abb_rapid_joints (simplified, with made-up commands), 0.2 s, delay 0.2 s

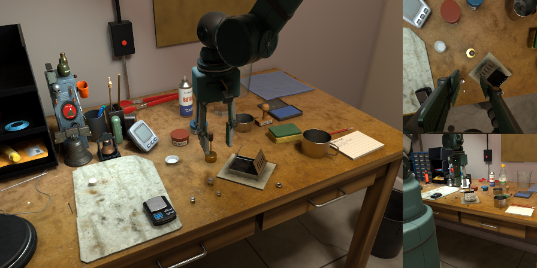R joints -18 29 146 -1 90 28, 690 213 900, 0 -2 -100, -17 -99 2, 58. Torso joints 191. Camera -50 590 1426, 78 -35 -52, -42 -91 -1
MoveAbsJ [-18.5,29.2,146.0,-1.4,90.3,28.1], v10, fine, tool0;
g_MoveTo 58.4;
Set_torso [190.9];

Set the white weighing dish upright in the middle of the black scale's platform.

MoveAbsJ [-21.5,33.5,142.7,-0.3,90.0,32.8], v300, fine, tool0;
